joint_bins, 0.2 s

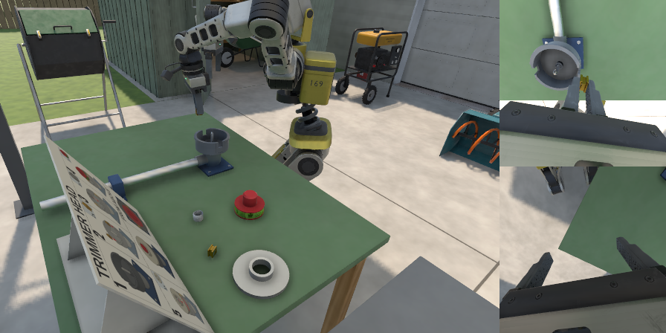R joints 109 13 -83 102 -69 97 -89, 341 15 229, 0 0 -100, 0 100 0, 110. L joints -3 129 3 124 -49 72 60, 301 314 183, -11 -8 -99, 54 -84 1, 12. Torso joints 345. Base. Camera -19 1221 553, 13 -84 -52, -98 -19 6

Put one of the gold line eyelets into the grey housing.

128 128 128 128 128 128 128 255 128 128 128 128 128 128 128 0 128 128 128 150
